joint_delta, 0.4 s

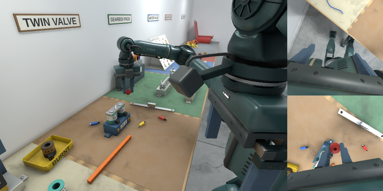R joints 126 59 -110 86 -73 102 93, 468 -375 134, 0 -1 -100, -92 -38 1, 26. L joints 152 40 -98 113 -34 101 -105, 256 133 258, 0 0 -100, 0 -100 0, 110. Torso joints 250. Base. Camera 377 313 453, 2 -89 -45, -100 -3 0

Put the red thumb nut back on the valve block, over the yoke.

R474385534448532496413490 L500500500501500500500500 B500500500
